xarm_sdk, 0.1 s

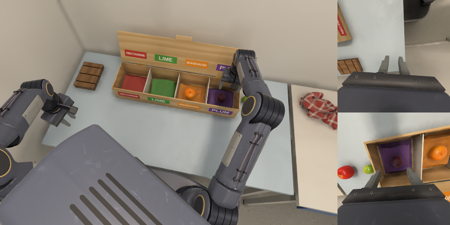R 630 -246 142, 1 0 -100, 8 100 0, 74. L 281 401 242, 0 -1 -100, -98 20 0, 26. Base. Camera 37 -58 1003, 42 8 -90, 19 -98 0
right.set_servo_cartesian([630.1, -246.3, 141.7, 179.9, 0.4, 175.3])
right.set_gripper_position(568)
left.set_servo_cartesian([281.3, 401.3, 242.2, -179.9, -0.4, -101.8])
left.set_gripper_position(200)
base.move(0.0, 0.0, 0.0)

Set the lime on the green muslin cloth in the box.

right.set_servo_cartesian([630.8, -254.7, 145.3, 179.7, 0.6, 169.5])
left.set_servo_cartesian([281.5, 401.2, 242.3, -179.9, -0.4, -101.8])
base.move(0.0, 0.1, 0.0)
